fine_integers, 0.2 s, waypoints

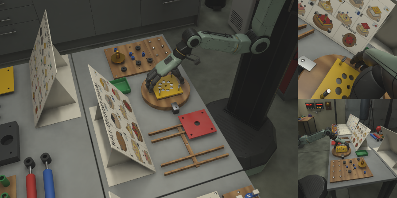R 489 -229 38, 3 6 -100, 86 -51 0, 115, tips 19 -25 143, 27 140 140, 5 139 141, -17 138 138. Base. Camera 1275 382 1071, -49 -45 -75, -67 75 -2
48882,-22868,3789,-26969,-15372,-875,11520,1934,-2458,14253,2730,13959,14025,508,13867,14138,-1671,13829,13830,0,0,0

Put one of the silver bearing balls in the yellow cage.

48883,-22867,3811,-26971,-15372,-878,11520,1938,-2422,14163,2730,13921,14045,508,13838,14264,-1671,13865,13795,10,1,4
